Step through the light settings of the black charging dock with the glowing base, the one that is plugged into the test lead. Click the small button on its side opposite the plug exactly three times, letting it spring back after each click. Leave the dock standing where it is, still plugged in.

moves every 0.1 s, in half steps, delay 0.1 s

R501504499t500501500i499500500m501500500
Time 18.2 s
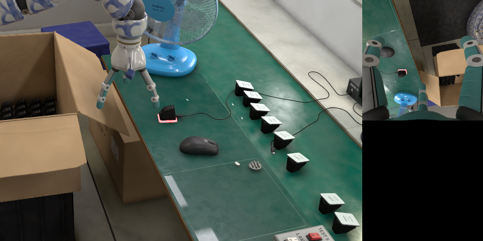C534 R480710587500600500408500539142t500418647i571541647m429541647e416649588

R504506504500486500500t500512500i490494500m510494500
R507508513500466497500e495506523
R510510524499448496500t500511499i491495499m509495499e495512534
R513514535499438496500t500507499i491495499m509495499e491524547
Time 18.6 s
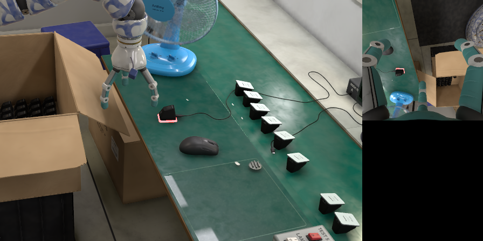C534 R480711589501600500403501525124t500430647i560535647m440535647e416650590

R516516544497436494500t500506500i490495500m510495500e495522545
R517518545497436494500t500505500i490494500m510494500e493524544
R519516546497436492500t500505500i489494500m511494500e491518541
R519518546497434492500t500507500i490494500m510494500
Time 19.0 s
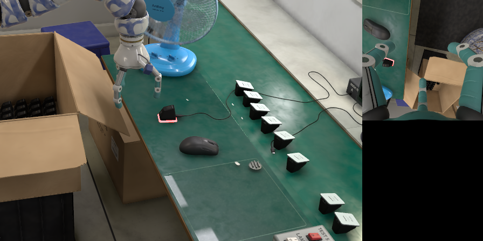C534 R483713596504600499401504489101t500438647i549528647m451528647e416653595

R518518548497434492500t500508500i490494500m510494500
R517518545496434493500t500509500i490494500m510494500
R517516545496436493500t500509500i490494500m510494500e489504526
R516518546493436493500t500509500i490494500m510494500e489508531
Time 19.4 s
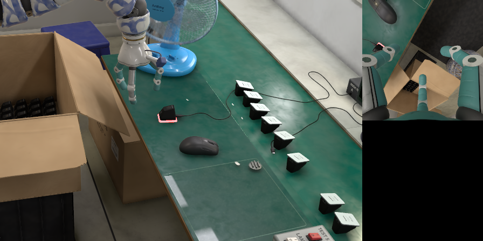C534 R485715604509600499412507453076t500448647i537521647m463521647e416654598

R518518548494436492500t500510500i490494500m510494500e489510531
R519518546494434492500t500512500i496497500m504497500
R519516546494434492500t500512500i496497500m504497500e493506524
R517516545493436493500t500512500e492508526
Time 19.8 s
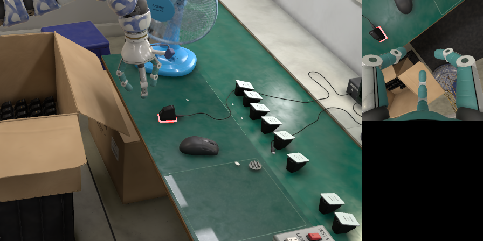C534 R488718612513599499436508423055t500461647i529516647m471516647e416655601

R516516546493436493500t500505499i489494497m511494497e492508526
R517516545490436493500t500504500i499500500m501500500
R519516546490436493500t500508498i490495497m510495497
R519514546490436493500t500502500i504502501m496502501e495500520
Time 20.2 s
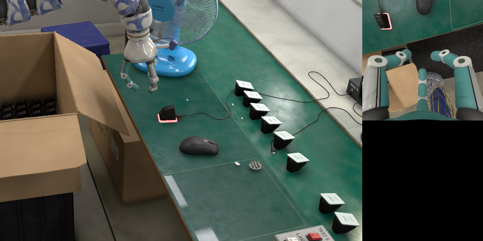C534 R490720619516599500464505407042t500468646i524513646m476514646e416656603

R519512544491436492500e495506523
R517514545491436492500e495502517
R516516546489436492500t500498501i503502501m497502501e496500518
R516516546489436492500e499500518
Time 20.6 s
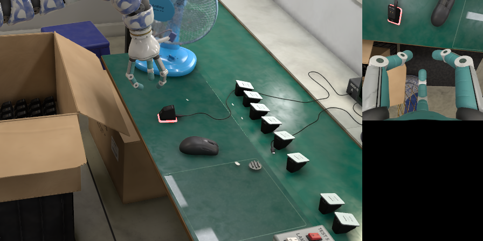C534 R494722628521598500505499400045t500470646i527515646m474515646e418655604

R518514548487436493500e502496518
R519512549489436492500e506488508
R519510549487436490500
R516512546486436492500e510484510
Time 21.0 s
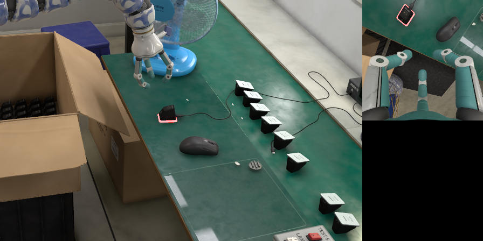C534 R496724636525597501540491409046t500469647i527515647m473515647e420654606

R516512546486436492500e507486513
R516514546486436492500
R519512546484438490500
R519514544484438490500e523464505
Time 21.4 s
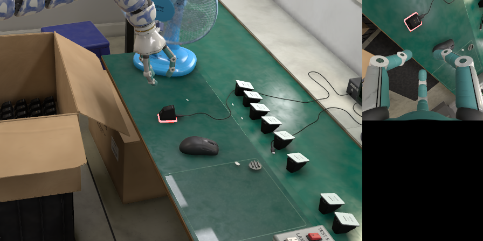C534 R499725644529596502569481431047t500469647i527515647m473515647e424650607

R516516544483438492500e514476517
R517518542483438492500e513486524
R515520545483438492500e505498530
R516522544483438492500e505498530
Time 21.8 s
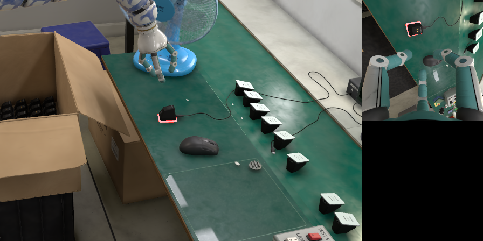C534 R501728652533594504588471461047t500469647i527515647m473515647e428647611

R516524538482438490500e506498528
R512524534482438490500e507486521
R510522524482444490500e510484518
R507518518484450493500e500492511
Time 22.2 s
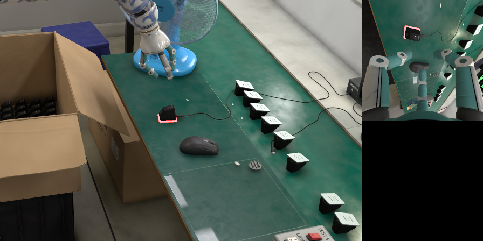C534 R504731658536593505593464497047t500469647i527515647m473515647e430645615

R504512507487462496500e497500506
R506504503
hold
hold
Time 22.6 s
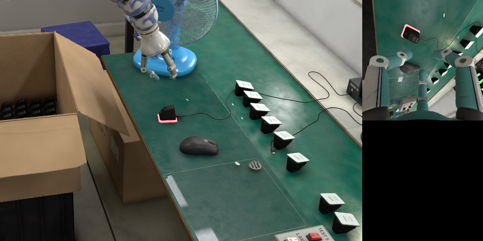C534 R504733660537593506592463515047t500469647i527515647m473515647e430646616

R503502497500500500500
hold
R503502497
hold
R504502499
R504504496
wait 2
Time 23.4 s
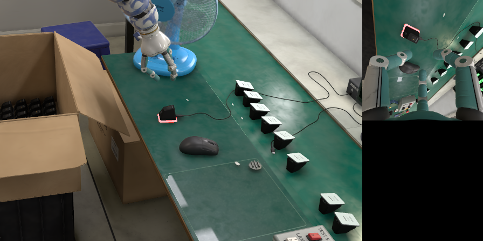C534 R504733659537593506592463515047t500469647i527515647m473515647e430646616

R501502499
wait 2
R501504499
R501512499e496508501
R501528499e496524501
R501548499e497540503
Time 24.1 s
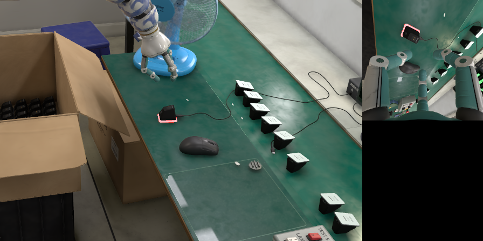C534 R504734659537593506592463515047t500469647i527515647m473515647e430647616

R503556500e497548503
R503560500e496552501
R503560497e497556500
R501558496e496554499
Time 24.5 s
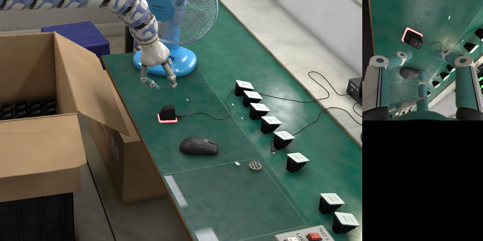C534 R504742660537593506592463515047t500469647i527515647m473515647e430653616

R501554496e496550499
R503548497e496546499
R501538499e497540497
R501524499
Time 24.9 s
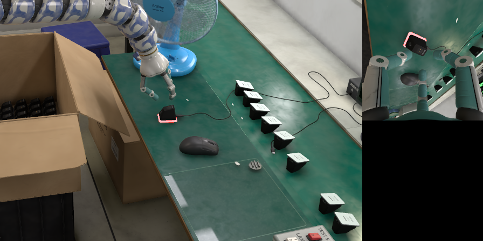C534 R504752659537593506592463515047t500469647i527515647m473515647e430664616

hold
hold
hold
hold
R503518497
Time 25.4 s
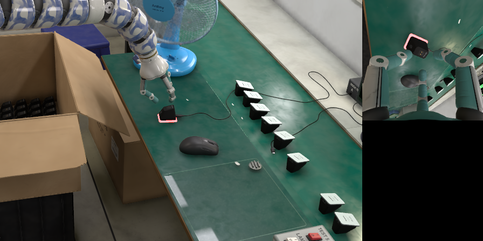C534 R504753659537593506592463515047t500469647i527515647m473515647e430666616

R503534494
R503548494
R503552494
R504548493
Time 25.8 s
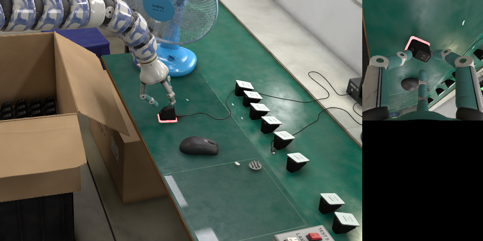C534 R505758659537593506592463515047t500469647i527515647m473515647e430668616

R501542496
R501534496
R500526500
hold
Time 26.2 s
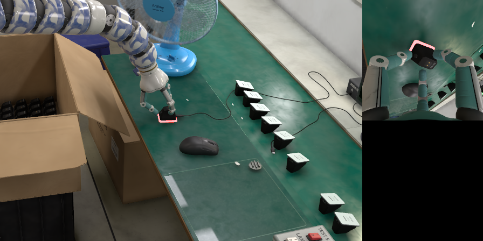C534 R505764658537593506592463515047t500469647i527515647m473515647e431672618

R501510499500502500500
hold
hold
hold
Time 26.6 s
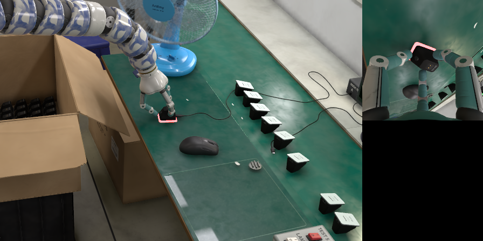C534 R505765658537593506592463514047t500469647i527515647m473515647e430673618

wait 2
Rt500512500i490494500m510494500
hold
Rt500512500i489494500m511494500
Rt500501499i496498498m504498498
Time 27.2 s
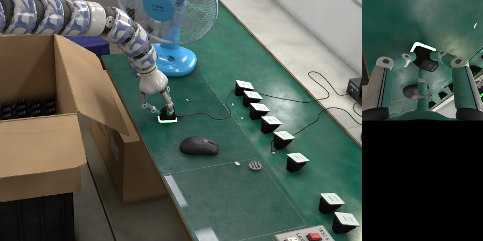C534 R505765658537593506592462514031t500478647i521512648m479512648e430673618

Rt500503497i492496495m508496495
Rt500506495i489494493m511494493
Ri489495495m511495495
Rt500506498i490496496
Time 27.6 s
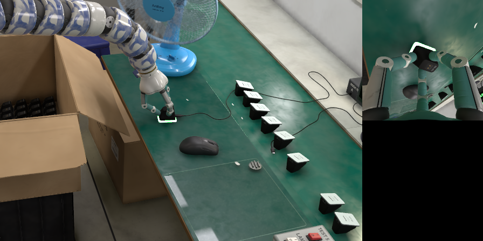C534 R505765658537593506592463514030t500478645i521510646m479511646e430673618

hold
hold
Rt500503499i495498498m505498498
Rt500500499i499500500m501500500
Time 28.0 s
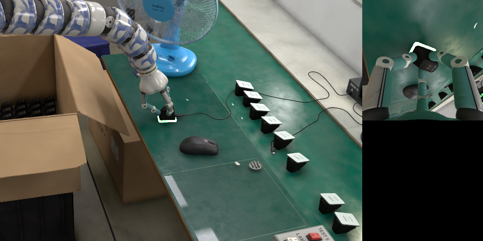C534 R505765658537593506592463514030t500478646i521511646m479511646e430673618

Rt500498500i502501500m498501500
Rt500496500i503502500m497502500
Rt500496500i503502500m497502500
hold
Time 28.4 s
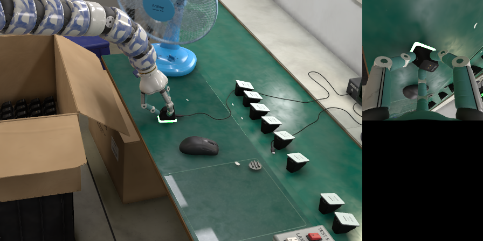C534 R505765658537593506592463514037t500475646i524512646m476512646e430673618

Rt500497500i502502500
Rm499502500
Rt500498501
Rt500498501
Ri500501500
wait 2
Rt500512500i490494500m510494500
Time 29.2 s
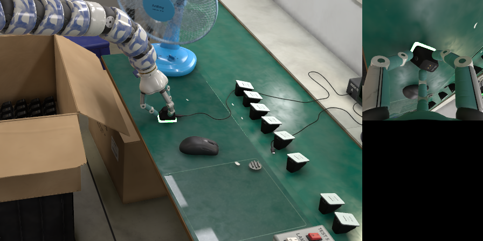C534 R505765658537593506592463514043t500470647i525515646m475515647e430673618

hold
Rt500508500i493496500m507496500
Rt500501498i496498497m504498497
Rt500504497i492496495m508495495
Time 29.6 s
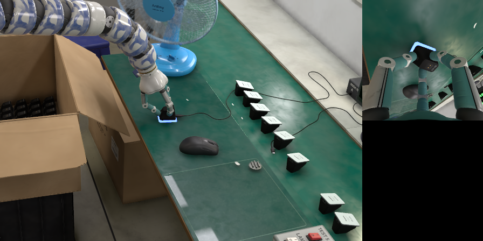C534 R505765658537593506592463514032t500478648i521512648m479512648e430673618

Rt500506496i489494494m511494494
Ri490495495m510495495
hold
Rm510496496
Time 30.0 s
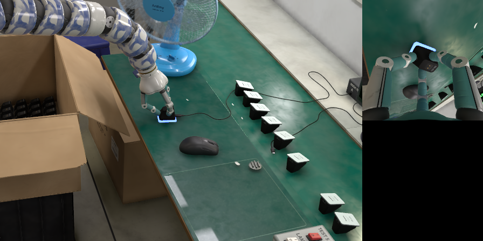C534 R505765658537593506592463514030t500478646i521511646m479511646e430673618

Ri491496496
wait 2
Rt500503499i495498498m505498498
Rt500499500i499500500m500499500
Rt500498500i502501500m498501500
Rt500496500i503502500m497502500
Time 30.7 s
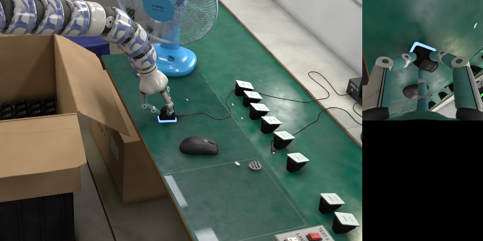C534 R505765658537593506592463514033t500477646i522512646m478511646e430673618

Rt500496500i504502500m497502500
Ri502501500
Rt500497500i501501500m498501500
Rm499501500
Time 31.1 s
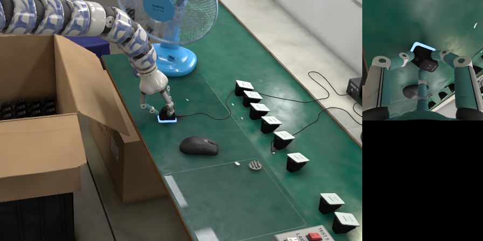C534 R505765658537593506592463514041t500471646i525514646m475514646e430673618

Ri501501500m499501500
hold
Rm500501500
Rt500499500
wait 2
Rt500511500i490495500m510494500
hold
Rt500511500i490495500m509495500
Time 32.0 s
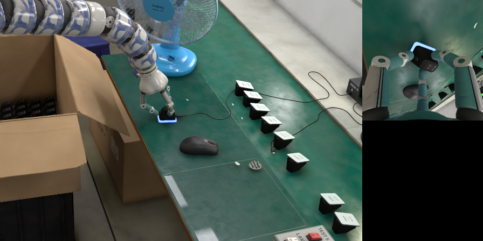C534 R505765658537593506592463514035t500475646i522512647m478513647e430673618

Rt500499499i497499498m503499498
Rt500502497i493497495m508496495
Rt500505496i490495494m511494493
Rm510495495
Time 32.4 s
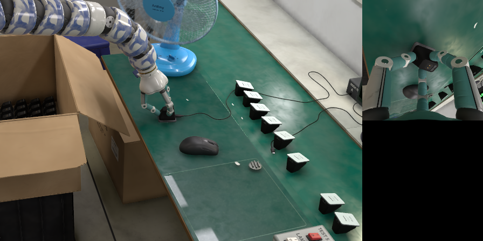C534 R505765658537593506592463514031t500477645i521511646m479511646e430673618

Rt500505498
Rm509497496
hold
Ri490497496
Rm510497496
Rt500503499i493497498m507497498
Rt500501499i498499499m503499499
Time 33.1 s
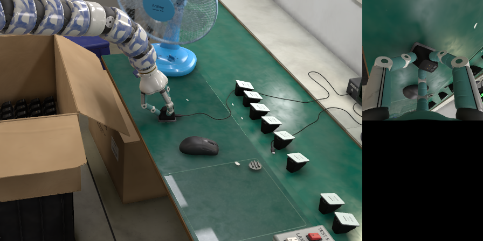C534 R505765658537593506592463514031t500478645i521511646m479511646e430673618

Rt500499500i501500500m499500500
Rt500497500i503502500m497502500
Rt500495500i504503500m496503500
Rt500486501i512508500m488508500
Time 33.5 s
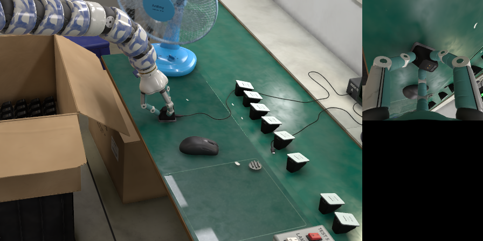C534 R505765658537593506592463514037t500475645i524512646m477513646e430673618

Rt500487501i510507500m490507500
hold
Ri503502500m497502500
hold
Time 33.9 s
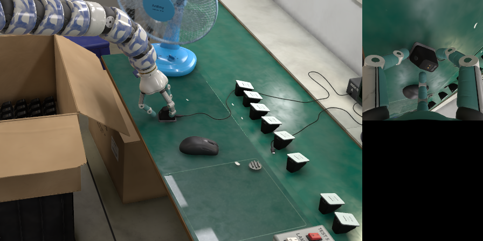C534 R505765658537593506592463514061t500461646i534519646m467519646e430673618

Rt500499500
hold
R501498499
R501480499
R500458497
R496432496e491456477
R487414496e483448472
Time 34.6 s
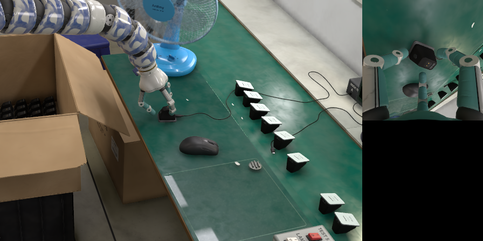C534 R505762658537593506592463514062t500461646i534519646m467519646e430671617

R477406495
R469408492
R465424493e462464474
R465444490e456490482
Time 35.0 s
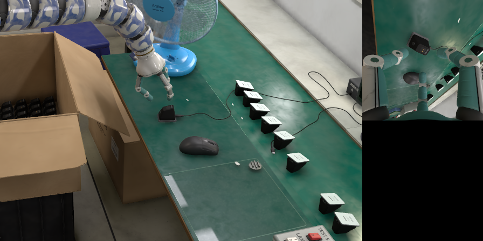C534 R501748658537593506591462514062t500461646i534519646m467519646e427663612

R474468495e462506493
Re476506499
R499496496
hold
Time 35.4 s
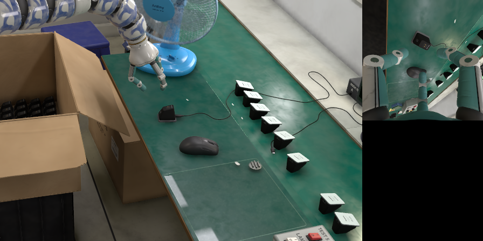C534 R496740657537593506592463514062t500461646i534519646m467519646e422662610

hold
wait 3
R500504500
R499504501
hold
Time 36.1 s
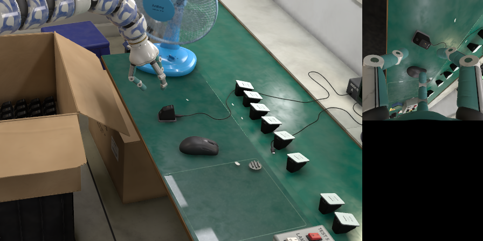C534 R496740657537593506592463514062t500461646i534519646m467519646e422662610

hold
hold
hold
hold
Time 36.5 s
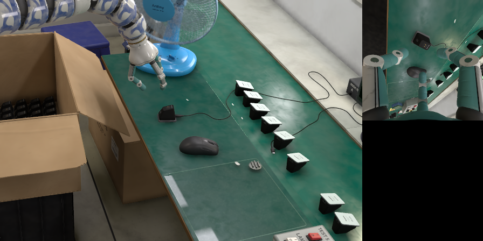C534 R496740657537593506592463514062t500461646i534519646m467519646e422662610

hold
hold
hold
hold
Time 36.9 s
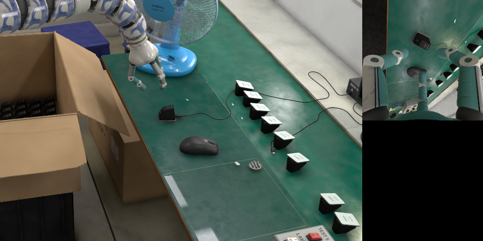C534 R496740658537593506592463514062t500461646i534519646m467519646e422662610

done
